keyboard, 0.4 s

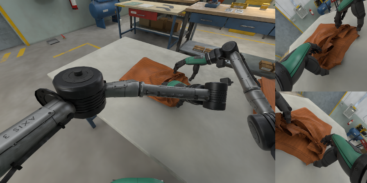R 259 385 479, -21 98 4, -84 -20 51, 79, tips 15 0 124, 21 94 125, 4 94 125, -13 95 122, -28 95 107. L 159 384 315, -3 98 20, 49 19 -85, 80, tips 15 1 125, 21 -94 125, 4 -94 125, -13 -95 122, -27 -94 107. Base. Head 0 36. Camera 419, 0 74 67, 100 0 0

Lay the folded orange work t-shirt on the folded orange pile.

R> d2 s2 i1 j1 L> a1 f1 s3 i1 j1
